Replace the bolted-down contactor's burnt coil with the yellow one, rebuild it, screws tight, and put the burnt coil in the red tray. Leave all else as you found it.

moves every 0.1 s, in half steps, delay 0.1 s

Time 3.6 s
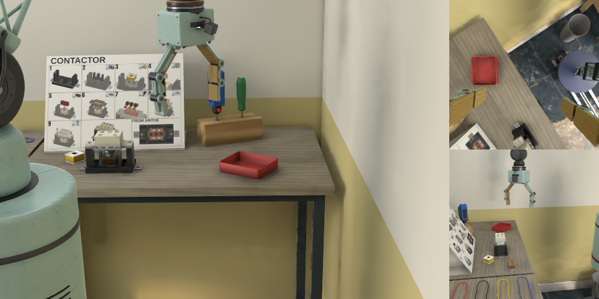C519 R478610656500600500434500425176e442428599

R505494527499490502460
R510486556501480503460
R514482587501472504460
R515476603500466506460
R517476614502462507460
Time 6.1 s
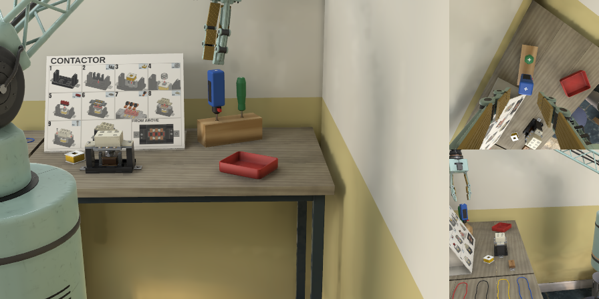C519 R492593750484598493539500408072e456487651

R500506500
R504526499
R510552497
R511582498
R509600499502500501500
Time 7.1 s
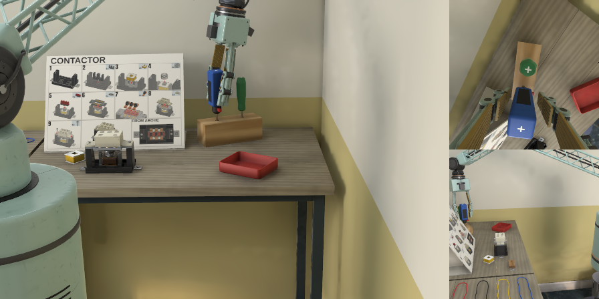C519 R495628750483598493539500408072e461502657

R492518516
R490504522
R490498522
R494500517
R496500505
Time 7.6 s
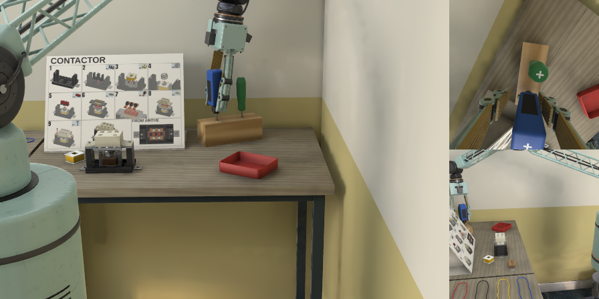C519 R493630754484598493539500408072e460506659

R501492490
R505484479
R503476478
R501476485
R496482492
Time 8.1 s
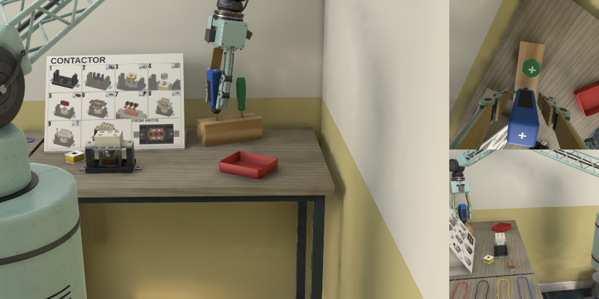C519 R494626750484599494539501408072e459500657

R499488496
R499492497
hold
hold
hold
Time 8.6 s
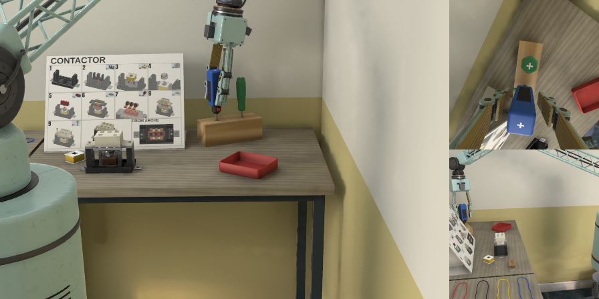C519 R493624750484599494539500408072e459499656

R500502500500502500460
R500500500500502500460
R500500500500500500460
R500500500500500500460
R500500500500500500470
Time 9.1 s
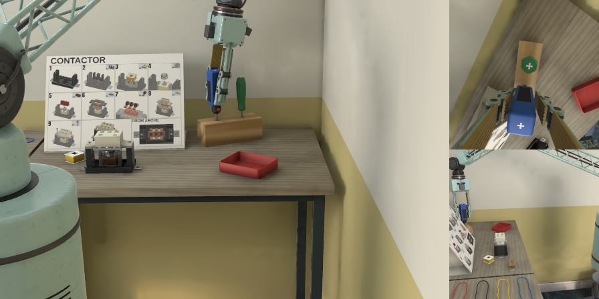C519 R493625750484598494539500408048e459499656

hold
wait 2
R500472500
R500440500
R500404500
R499392497
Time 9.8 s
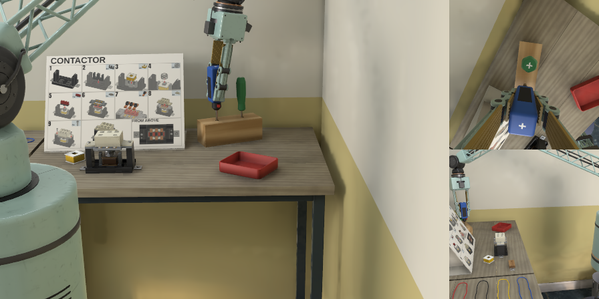C519 R493617750484599494538501408041e458493654

R488396487
R471414473
R446450449
R427480430
R418496420
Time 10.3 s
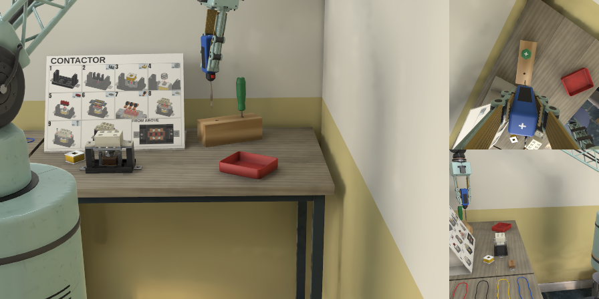C519 R486597742484599495538501408041e451472644

R418498418
R418498418495498502500
R416498420
R416498420
R418498418
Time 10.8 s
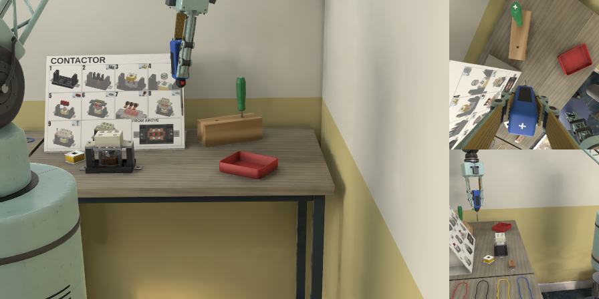C519 R464598721485599495539501408041e438451631

R418500420
R418500420
R419500423
R424500427
R439500443
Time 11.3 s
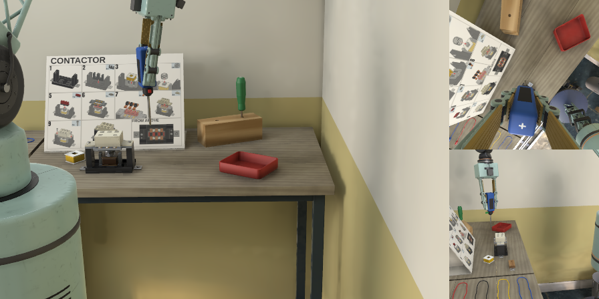C519 R445599702485599495539501408041e428439621

R459500460
R476500477
R488498487
R495498496
hold
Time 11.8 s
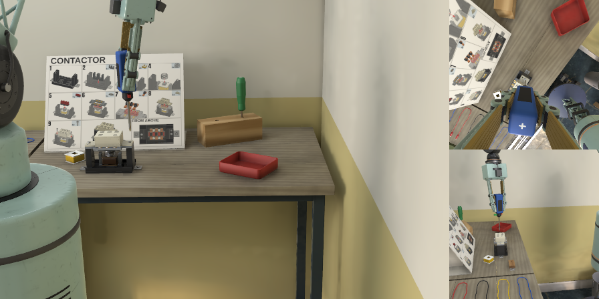C519 R435599692484599493539500408041e423434616

hold
hold
R499516502
R497532501
R497536501
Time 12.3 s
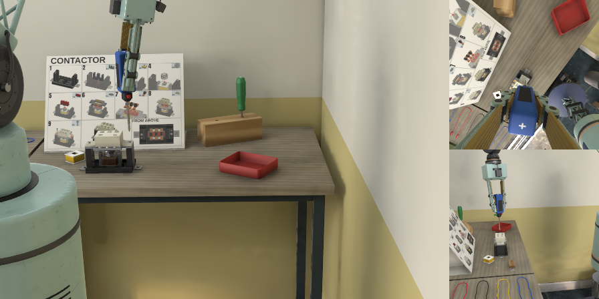C519 R434601692484598493539500408041e424436618

R500524500
R500518500
R500518500
hold
hold
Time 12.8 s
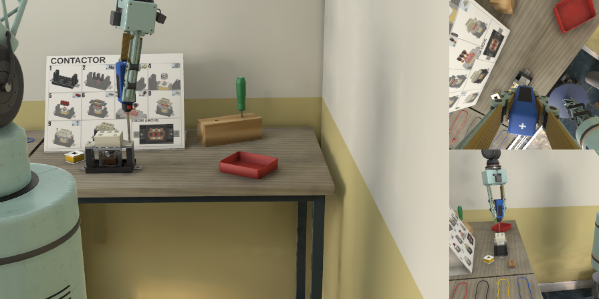C519 R434607692484598493539500408041e424438621

hold
hold
hold
hold
hold
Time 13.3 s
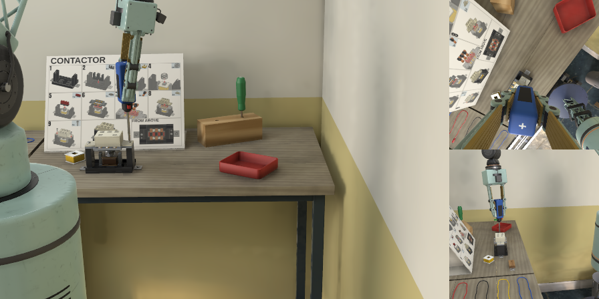C519 R434607692484598493539500408041e424438621

hold
hold
R500510500
hold
hold
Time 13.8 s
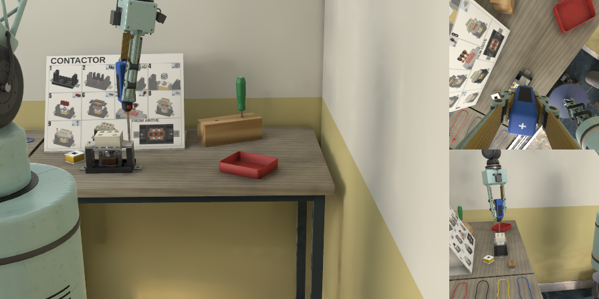C519 R434606692484598493539500408041e424438621

hold
hold
hold
hold
hold
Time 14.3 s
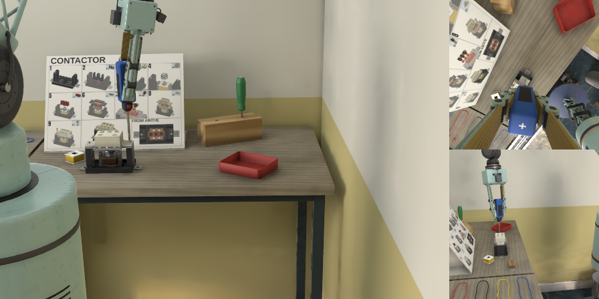C519 R434606692484598493539500408041e424438621

R500510500
hold
hold
hold
hold
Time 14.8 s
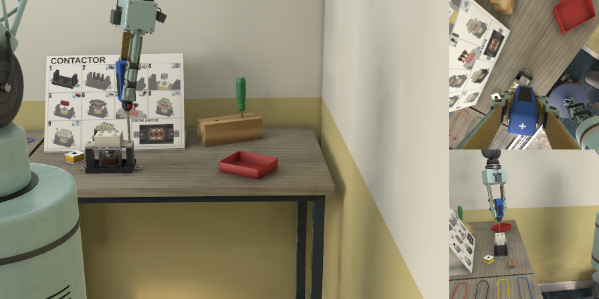C519 R434606692483598493539500408041e424438620

hold
hold
hold
hold
hold
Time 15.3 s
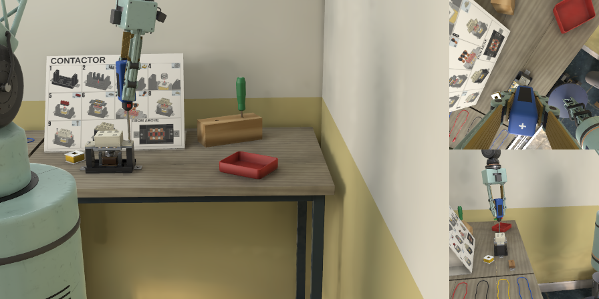C519 R434606692483598493539500408041e424438620

hold
hold
hold
hold
hold
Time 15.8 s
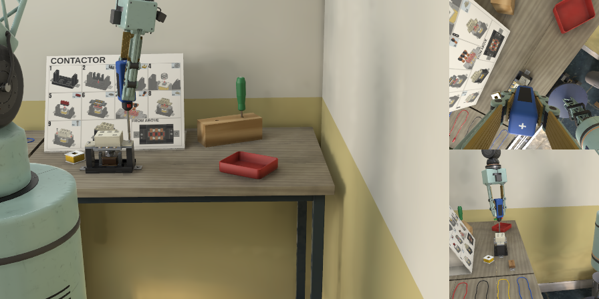C519 R434606692484598493539500408041e424438620

hold
hold
R498490499
R496466501
R483450500
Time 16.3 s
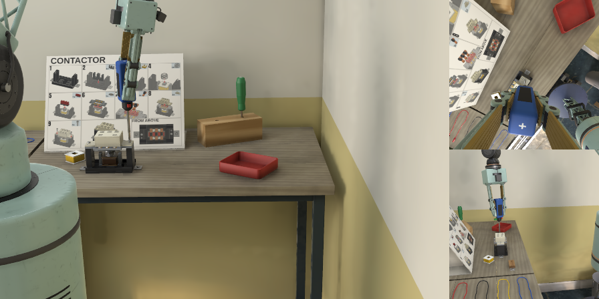C519 R434605693484598493539500408041e424436619

R466452501
R438476502499500502500
R415496500
R408506502
R415504502
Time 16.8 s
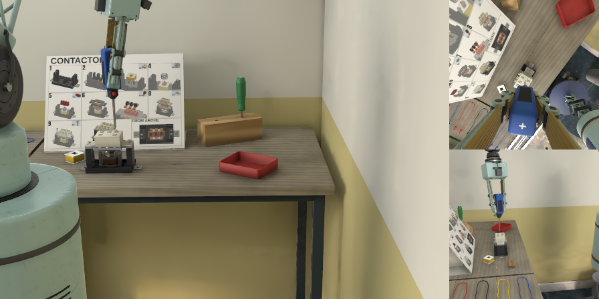C519 R420598693484598493539500408041e414432616

R438502502501500503500
R460502501
R477500498
R485498499
hold
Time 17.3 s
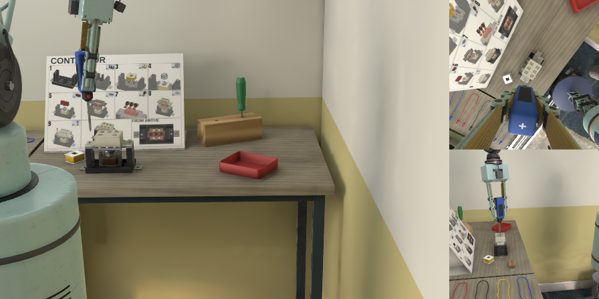C519 R407599693483598494539501408041e408432616

R497498501
hold
hold
R501516498
R501534498
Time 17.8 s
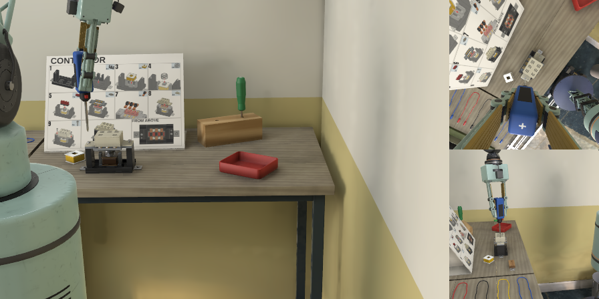C519 R406599693483598494539501408041e408432616

R502538501
R502526501
R500518500
R500516500
R500510500
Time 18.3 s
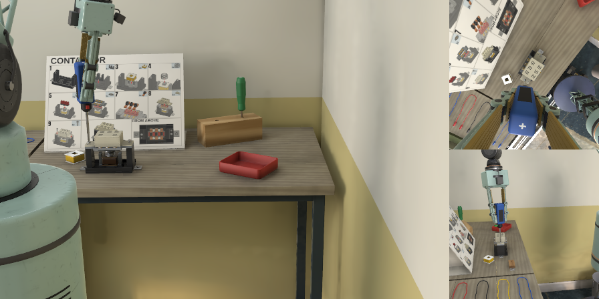C519 R407607693483598493539501408041e409435621

hold
R500508500
hold
hold
hold
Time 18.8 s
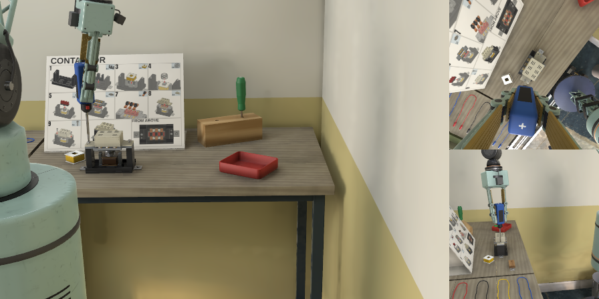C519 R407607693483598493539501408041e409435621

hold
hold
hold
hold
hold
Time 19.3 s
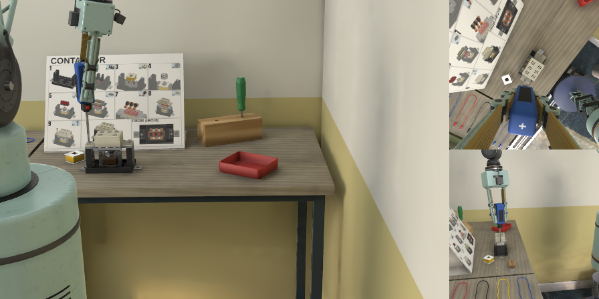C519 R407606693482598493539501408041e409435621

hold
hold
hold
hold
hold
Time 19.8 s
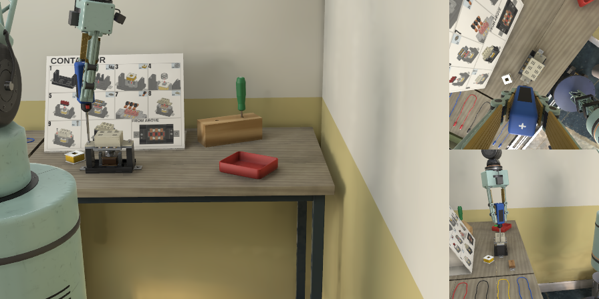C519 R407606693482598493539501408041e409435621

R498510499
hold
hold
hold
hold
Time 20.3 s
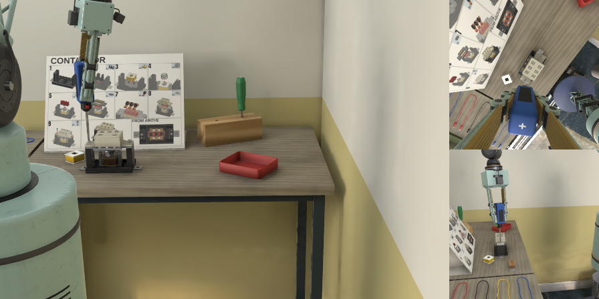C519 R406606693483598493539500408041e409435620

R500512500
hold
hold
hold
hold
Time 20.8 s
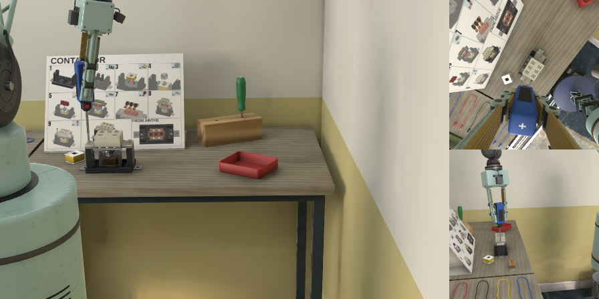C519 R407606693483598493539501408042e409435621

hold
R500510500
hold
hold
hold
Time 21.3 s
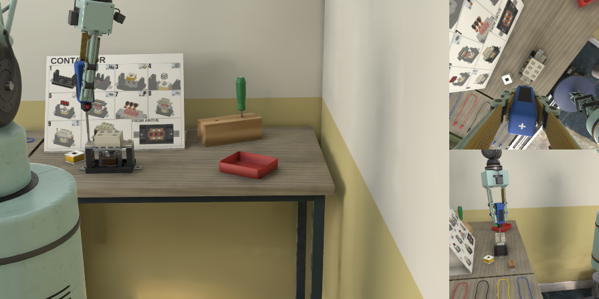C519 R407606693483598493539501408041e409435621

hold
hold
hold
hold
R498512499
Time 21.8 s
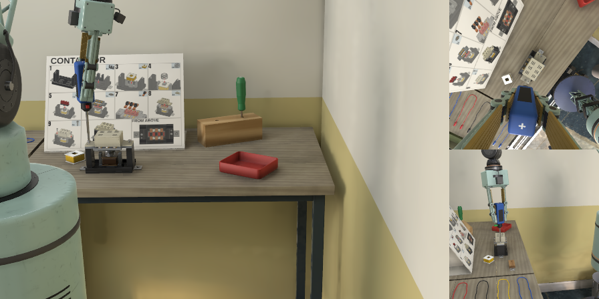C519 R407606693483598493539501408041e409435621

hold
hold
R501512498
hold
hold
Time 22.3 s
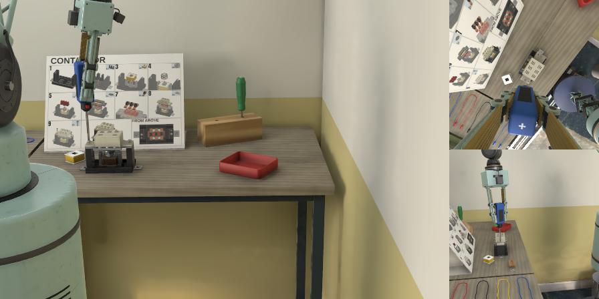C519 R407606693483598494539501408041e409435620

hold
R500514500
hold
hold
hold
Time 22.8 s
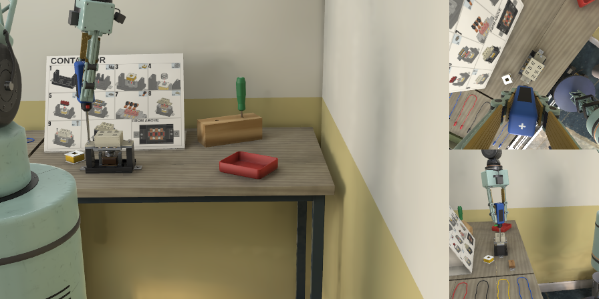C519 R407606693483598494539501408041e409435620

hold
R498488499
R502460501
R514442509
R534446523
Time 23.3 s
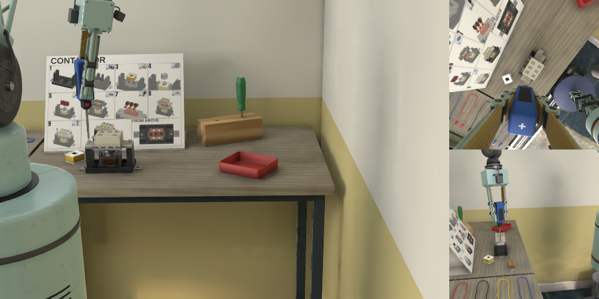C519 R407603693483598493539501408041e409434618

R560472540
R583492554
R595504563
R596508563
R595506561
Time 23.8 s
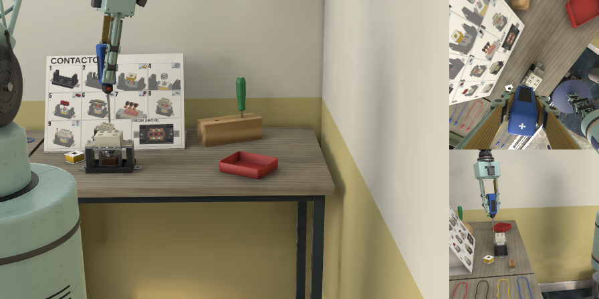C519 R423596704482598492539500408041e417437622

R596506563
R595506563
R595506563
R597508561
R595510561
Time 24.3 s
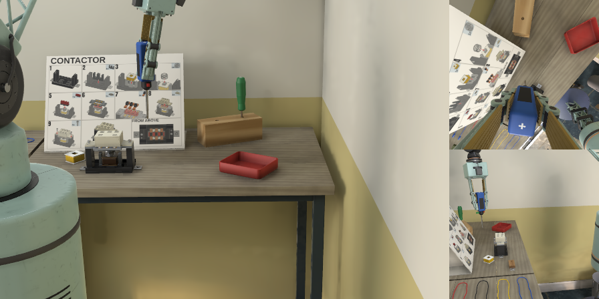C519 R450598721482598492539500408041e434454635

R595510563
R595510563
R595510563503502497500
R595512563
R591512561
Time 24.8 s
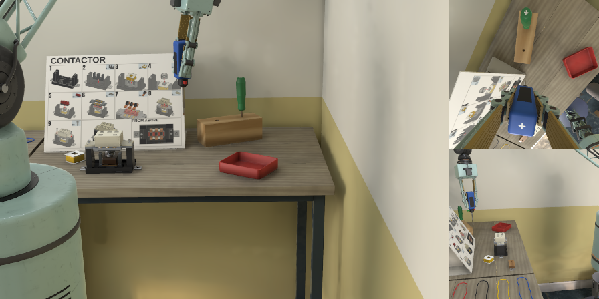C519 R472600736482598492539500408041e446469643

R586510558
R567508545
R546506531
R525504519
R515500512
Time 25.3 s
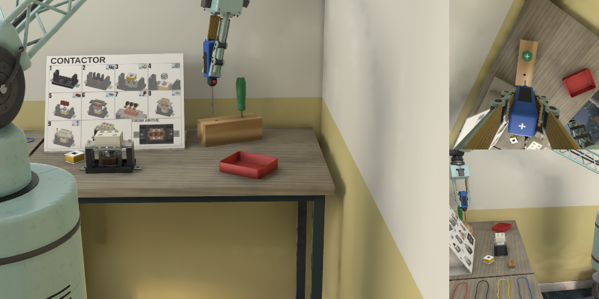C519 R492603749482598493538500408041e458491652

R506498506
hold
hold
hold
R500520500
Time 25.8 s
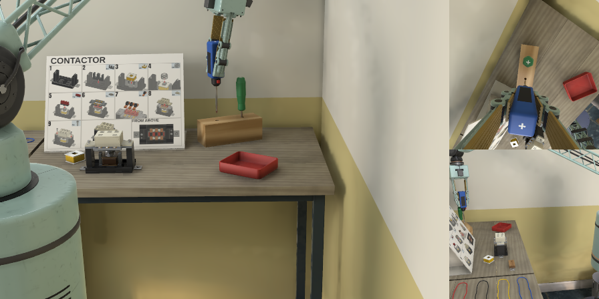C519 R494603750483598494538501408041e458491653

R500544500
R500564500
R501564498
R500562500
R500556500
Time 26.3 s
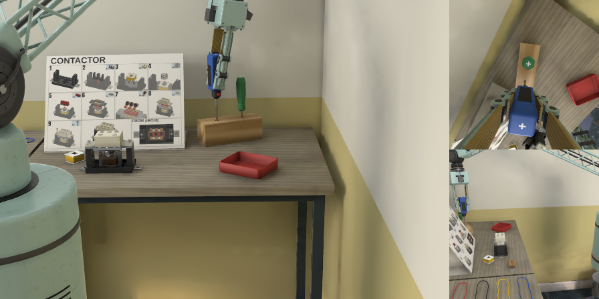C519 R494616750483598493538500408041e459497655

R500544500
R500528500
R500510500
hold
hold
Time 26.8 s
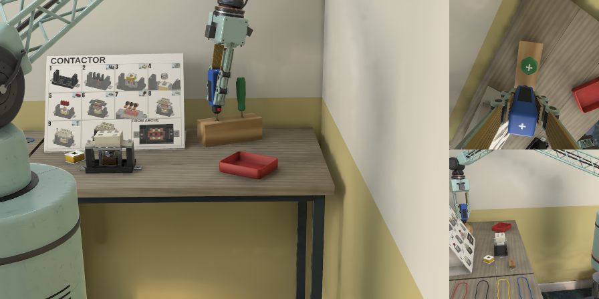C519 R494625750483598493538500408041e460500656

R500500500500500500518
hold
hold
hold
hold
